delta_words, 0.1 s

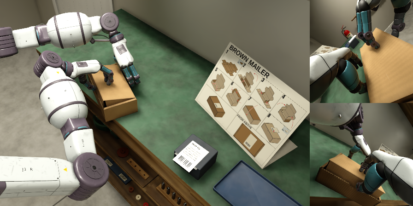R -241 910 962, 28 95 11, 87 -30 39, 43, tips 21 27 153, 30 90 155, 6 92 155. L -123 954 1048, 19 98 -4, -47 13 88, 69, tips 23 -13 154, 30 -103 155, 6 -102 155. Base. Camera 1866, -1 73 68, 100 1 0

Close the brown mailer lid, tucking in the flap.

R left 11 down 13 near 2 tipleft 1 close 5t500502500i500499499m500495499 L up 1 tipaway 0 open 1t501500500i500500500m500500500 B500500500
